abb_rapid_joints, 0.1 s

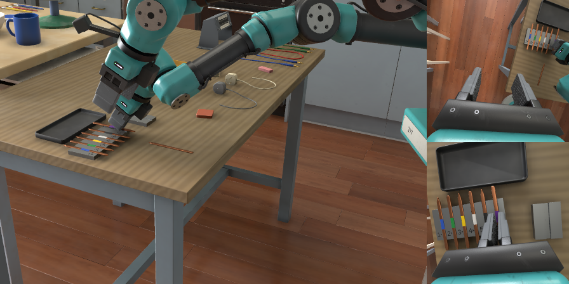R joints -15 80 44 -57 45 -112, 930 -55 835, 51 -20 -84, -36 -93 1, 6. L joints -5 54 53 -13 49 166, 877 250 1024, 43 -17 -89, -35 -94 1, 60. Camera 711 1124 1370, -1 -90 -44, -100 0 4
T_ROB_R: MoveAbsJ [-14.8,80.1,43.7,-56.8,45.1,-111.8], vmax, fine, tool0;
T_ROB_R: g_MoveTo 6.2;
T_ROB_L: MoveAbsJ [-4.7,53.7,52.6,-13.5,49.3,166.4], vmax, fine, tool0;
T_ROB_L: g_MoveTo 59.6;

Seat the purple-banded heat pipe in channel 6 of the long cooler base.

T_ROB_R: MoveAbsJ [-14.8,80.3,43.5,-57.0,45.1,-111.6], vmax, fine, tool0;
T_ROB_R: g_MoveTo 0.4;
